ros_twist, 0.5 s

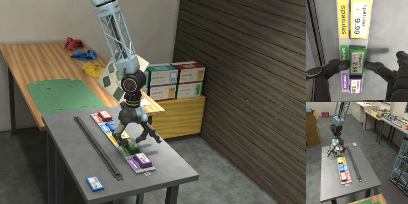R 638 -438 42, 5 -1 -100, 96 -26 5, 34, tips 0 -30 158, 30 111 167, 0 28 160, -30 112 167. Camera -317 -1491 846, 65 65 -39, 73 -68 10

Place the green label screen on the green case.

twist: {linear: {x: 0.000, y: -0.001, z: -0.018}, angular: {x: 0.00, y: 0.00, z: 0.00}}
gripper: {position: 0.031}
thumb: {thumb_x: 0.000, thumb_y: 0.000, thumb_z: 0.000}
index: {index_x: 0.000, index_y: 0.004, index_z: -0.002}
middle: {middle_x: 0.000, middle_y: 0.002, middle_z: 0.003}
ring: {ring_x: 0.000, ring_y: 0.001, ring_z: -0.002}
